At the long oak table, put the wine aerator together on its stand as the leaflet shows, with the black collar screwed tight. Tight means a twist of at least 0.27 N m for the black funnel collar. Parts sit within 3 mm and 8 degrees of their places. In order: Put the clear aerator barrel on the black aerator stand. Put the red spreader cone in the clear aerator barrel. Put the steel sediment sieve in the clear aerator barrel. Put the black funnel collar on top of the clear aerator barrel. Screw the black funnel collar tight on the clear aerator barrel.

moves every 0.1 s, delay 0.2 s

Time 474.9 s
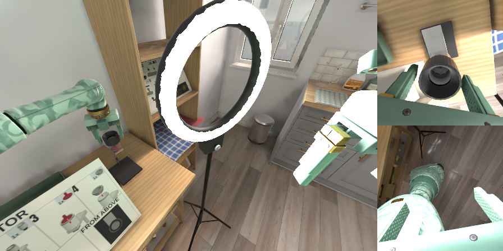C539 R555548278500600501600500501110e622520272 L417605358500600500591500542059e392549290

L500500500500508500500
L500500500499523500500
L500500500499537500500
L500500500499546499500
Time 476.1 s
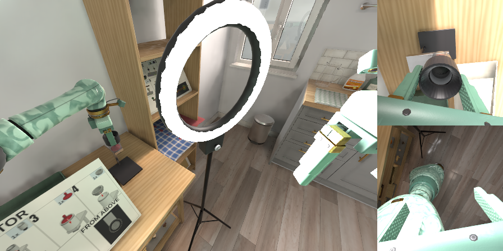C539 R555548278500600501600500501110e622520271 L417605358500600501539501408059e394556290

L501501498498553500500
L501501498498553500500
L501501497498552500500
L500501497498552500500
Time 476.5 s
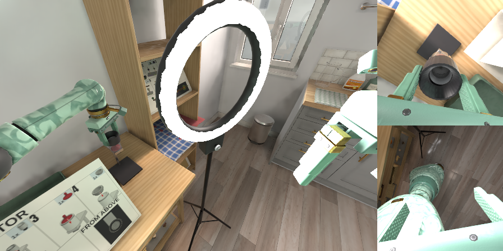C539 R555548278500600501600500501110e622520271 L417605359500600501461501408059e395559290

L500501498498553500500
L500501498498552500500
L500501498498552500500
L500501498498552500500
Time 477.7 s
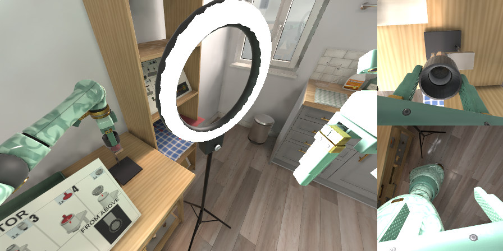C539 R555548278500600501600500501110e622520272 L417605358500600501442499581059e398566290

L500501499499499500514
hold
hold
hold
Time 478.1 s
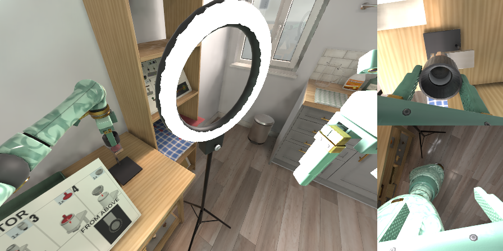C539 R555548278500600501600500501110e622520272 L417605358500600500444500583073e399566290

L500499499500496500500
L500499499500478500500
L500499500501458500500
L500500500501449500500
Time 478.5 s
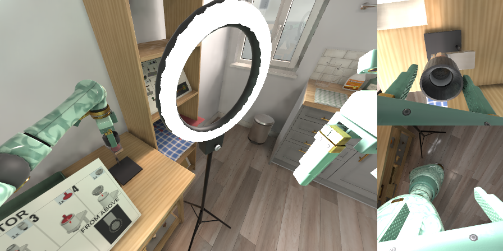C539 R555548278500600501600500501110e622520272 L417605358500600500442500581073e398566290

L500500499501447501500
L499499499501447501500
L500499500501448500500
L500499500501447500500
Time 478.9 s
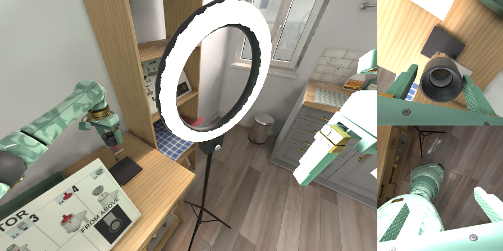C539 R555548278500600501600500501110e622520272 L417605358500600500403500523073e397564290

L500499500500448501500
L500499500500448500500
L500500500501447500500
L499499499501448501500
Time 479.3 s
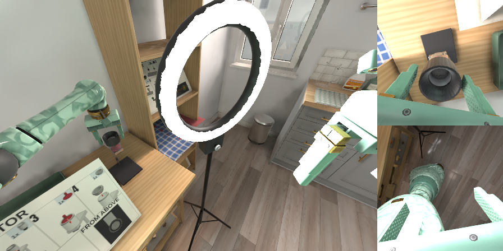C539 R555548278500600501600500501110e622520272 L417605358500600500422500438073e395560290

L500499499501448501500
L500499500501447500500
L500499500501447500500
L500500499500447500500
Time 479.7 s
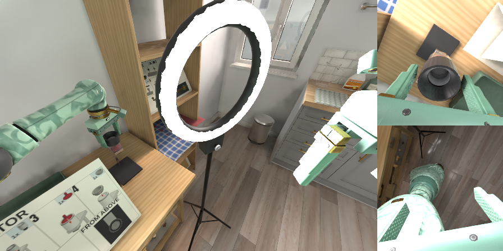C539 R555548278500600501600500501110e622520272 L417605358500600500490500400073e394557290

L500499500500448500500
L500499500501448500500
L500499500501447500500
L500500499501448500500
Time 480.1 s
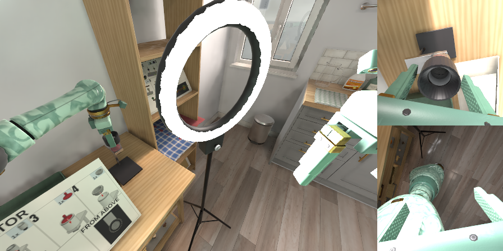C539 R555548278500600501600500501110e622520272 L417605358500600500557500418073e394555290

L500500499500448500500
L500499500500448500500
L500499500501447501500
L500499500501447501500
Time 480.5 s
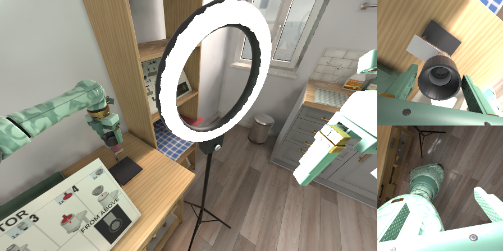C539 R555548278500600501600500501110e622520272 L417605358500600500599500484073e393553290

L500499499501450500500e499491501
L500499499501462500500
L500499500501476500500
L500500500500489499500
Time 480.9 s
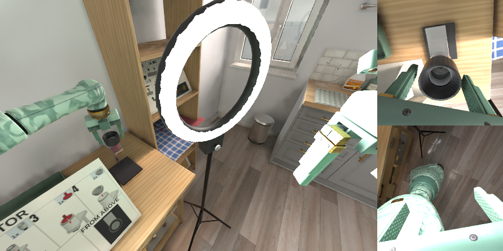C539 R555548278500600501600500501110e622520272 L417605358500600500580500560073e393549290

hold
L500499499500500500500
L500499499500500500478
hold
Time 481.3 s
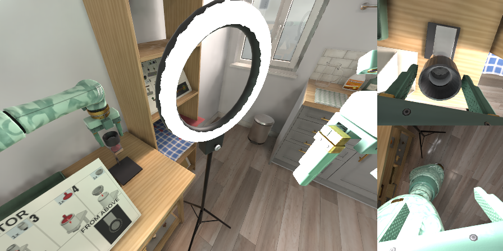C539 R555548278500600501600500501110e622520272 L417605358500600500565500576073e392548290

hold
hold
L500500500500503500500
L500500500500515500500
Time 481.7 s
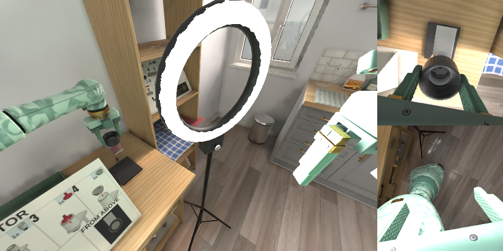C539 R555548278500600501600500501110e622520272 L417605358500600500565500576059e392548290

L500500499500529500500
L500500499499541500500
L500500499499548500500
L500500499499550500500
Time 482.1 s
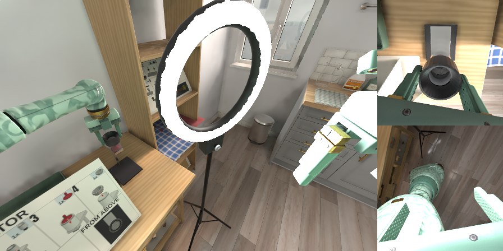C539 R555548278500600501600500501110e622520271 L417605358500600500585500553059e392550290

L500500499499550500500
L500500499499550500500
L500500499498550500500
L501501499498551500500
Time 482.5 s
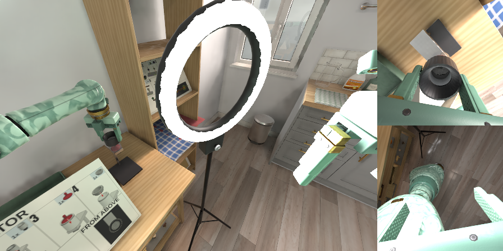C539 R555548278500600501600500501110e622520271 L417605358500600501598500479059e393553290

L501501498499551500500
L501501498499550500500
L500501498498550500500
L500501498498551500500
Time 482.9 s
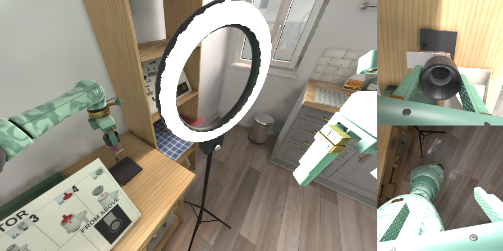C539 R555548278500600501600500501110e622520271 L417605358500600502556501417059e393556289

L500501498498550500500
L500501498498550500500
L500501498498550500500
L500501498498551500500
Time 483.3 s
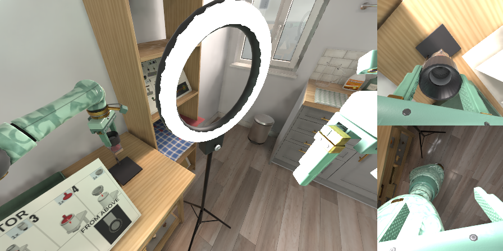C539 R555548278500600501600500501110e622520271 L417605358500600501491501400059e394558289

L500501498498551500500
L500501497498550500500
L500502497498551501500
L500502498498551500500
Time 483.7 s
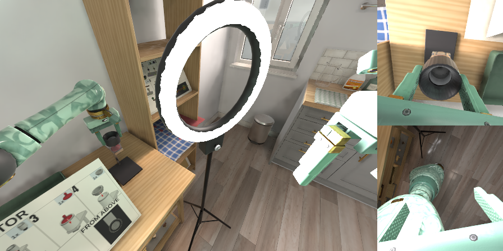C539 R555548278500600501600500501110e622520271 L417605359501600501424501435059e395561289

L500502498498548500500
L500502498499537500500
L500503498499525500500
L500504498498519501500
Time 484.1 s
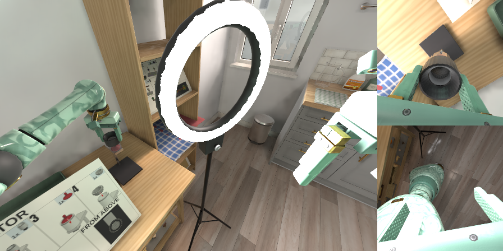C539 R555548278500600501600500501110e622520272 L417605359501600501400501505059e397563290

L500504498498518501500
L500505498499519500500
L500506498499518500500
L500506498499512500500
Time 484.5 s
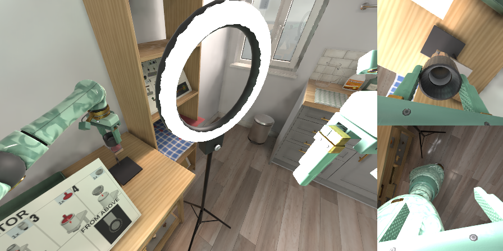C539 R555548278500600501600500501110e622520272 L417605359500600501408500540059e397565290

hold
hold
L500506498499502500523
hold
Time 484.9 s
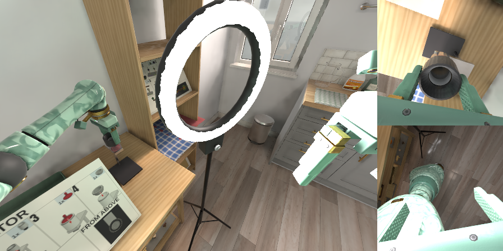C539 R555548278500600501600500501110e622520272 L417605359500600501414500550059e397565290

L500504499500502501500
hold
L500497499
L500489499
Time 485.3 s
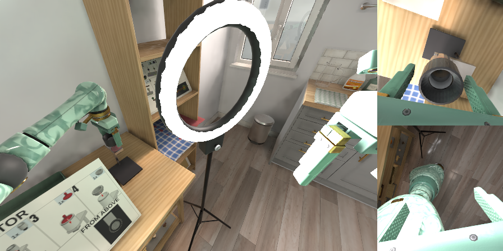C539 R555548278500600501600500501110e622520271 L417607358500600500415500552082e398565290

L500478500
L500465499
L501456496
L502454488
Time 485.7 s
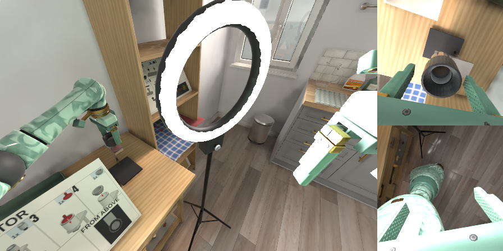C539 R555548278500600501600500501110e622520271 L417600358500600500415500552082e397561290

L503455481
L503465479
L503476482
L502488490499499499500
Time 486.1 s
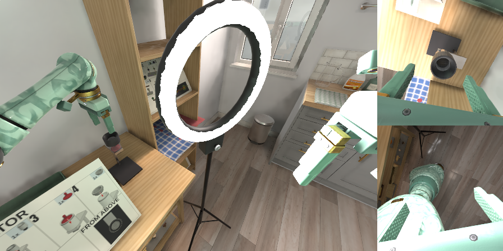C539 R555548278500600501600500501110e622520272 L418581352499600501415499553082e390549289

hold
L500500499
hold
hold
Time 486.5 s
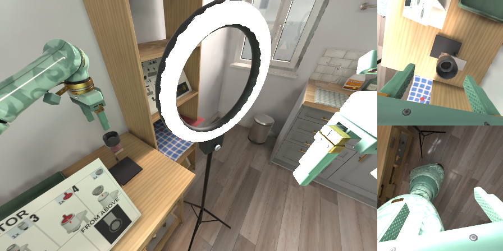C539 R555548278500600501600500501110e622520272 L419577348500600500415500552082e389547287

hold
hold
hold
hold
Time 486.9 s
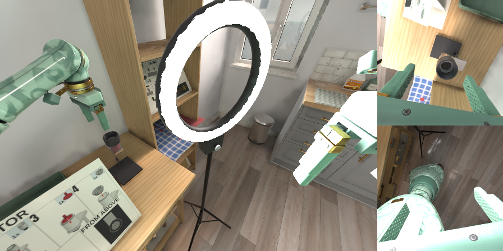C539 R555548278500600501600500501110e622520272 L419577348500600500415500552082e389547287

hold
hold
hold
hold
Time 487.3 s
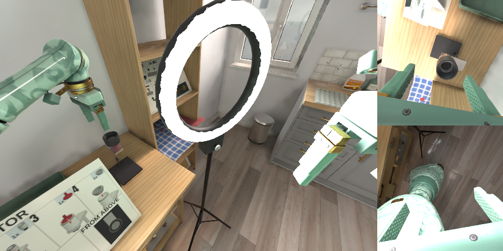C539 R555548278500600501600500501110e622520272 L419577348500600500415500552082e389547287

done
